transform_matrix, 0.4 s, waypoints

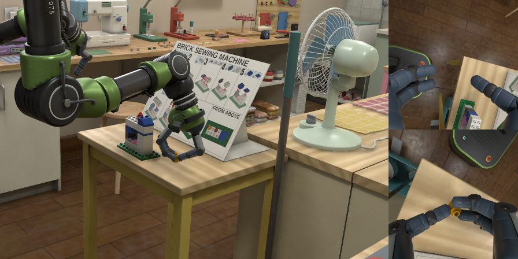R 446 -183 824, -11 16 -98, -59 78 19, 4, tips 0 -11 129, 12 7 130, -12 13 131. L 329 179 972, 7 40 -91, 97 18 15, 49, tips 0 34 131, 12 -32 132, -12 -32 132. Base. Camera -342 -1149 1323, 62 72 -32, 77 -64 6
right matrix: -0.798 -0.591 -0.115 0.446 -0.602 0.783 0.157 -0.183 -0.003 0.195 -0.981 0.824; gripper: 0.004; thumb: 0.000 -0.011 0.129; index: 0.012 0.007 0.130; middle: -0.012 0.013 0.131
left matrix: -0.225 0.972 0.070 0.329 0.899 0.179 0.401 0.179 0.377 0.153 -0.914 0.972; gripper: 0.049; thumb: 0.000 0.034 0.131; index: 0.012 -0.032 0.132; middle: -0.012 -0.032 0.132
base: 0.000 0.000 0.000

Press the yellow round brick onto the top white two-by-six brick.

right matrix: -0.731 -0.669 -0.134 0.459 -0.682 0.716 0.148 -0.041 -0.003 0.199 -0.980 0.907; gripper: 0.000; thumb: 0.000 -0.005 0.126; index: 0.012 0.003 0.128; middle: -0.012 0.005 0.127
left matrix: -0.225 0.972 0.070 0.329 0.898 0.179 0.401 0.179 0.377 0.153 -0.913 0.972; gripper: 0.050; index: 0.012 -0.033 0.132; middle: -0.012 -0.033 0.132
